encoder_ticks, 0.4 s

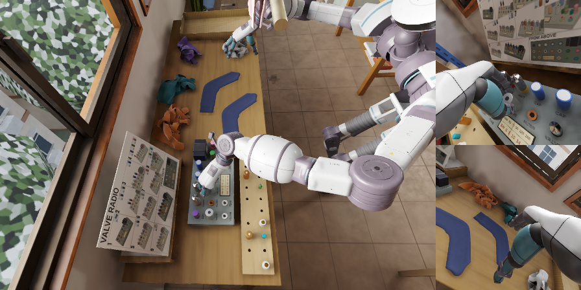R joints 87 58 -39 119 -123 92 -135, 708 -295 1052, 0 0 -100, 100 0 0, 119, tips 21 -14 152, 30 130 154, 6 130 155. L joints 131 44 -116 84 60 -72 98, 904 366 913, 4 0 -100, -66 -75 -2, 24, tips 20 -35 153, 34 -79 155, 9 -80 154. Torso joints 398. Base. Camera 817 735 1867, 4 -51 -86, -100 4 -7
3040,2709,1606,3404,646,3097,509,119,21,-14,152,30,130,154,6,130,155,3540,2550,732,3006,2729,1223,3165,24,20,-35,153,34,-79,155,9,-80,154,398,0,0,2048

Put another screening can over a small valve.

3040,2707,1605,3402,645,3097,508,119,21,-14,152,30,130,154,6,130,155,3528,2547,733,3000,2723,1230,3169,6,23,-66,142,32,-64,150,8,-65,148,398,0,0,2048
